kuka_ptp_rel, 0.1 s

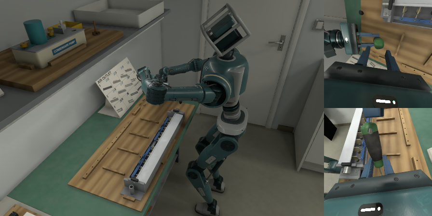R joints 55 30 -65 99 -84 56 -49, 429 51 959, -8 81 -58, 99 15 7, 26. L joints 111 47 -110 108 121 -59 45, 434 106 1045, -3 -47 -88, 9 88 -47, 43. Torso joints 418. Base. Camera -116 1262 1828, 32 -75 -58, -93 -37 -3

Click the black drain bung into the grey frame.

R: PTP_REL {A1 2.25, A2 0.54, A3 -1.52, A4 0.70, A5 -0.28, A6 5.29, A7 -5.81}
R: GRIP(0.0)
L: PTP_REL {A1 -0.34, A2 -3.14, A3 -0.77, A4 0.18, A5 -0.92, A6 0.81, A7 -2.66}
L: GRIP(41.0)
